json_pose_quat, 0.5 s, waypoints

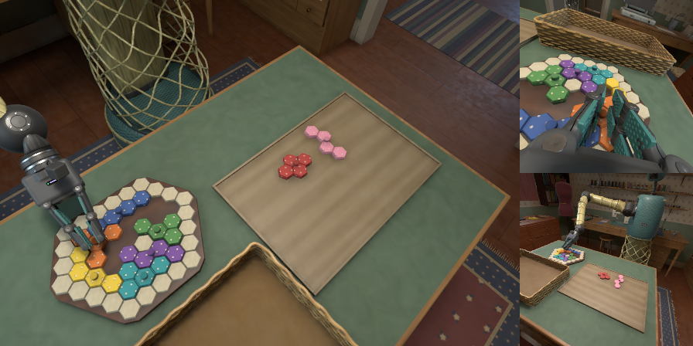R 770 -633 60, 85 -14 -51, -17 -99 0, 14. Camera 1124 -613 676, -31 43 -85, 74 67 7
{"arm": {"position": [0.770, -0.633, 0.060], "rotation": [0.041, 0.867, -0.073, 0.492], "gripper": 0.014}}

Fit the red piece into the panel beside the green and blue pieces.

{"arm": {"position": [0.770, -0.633, 0.069], "gripper": 0.020}}
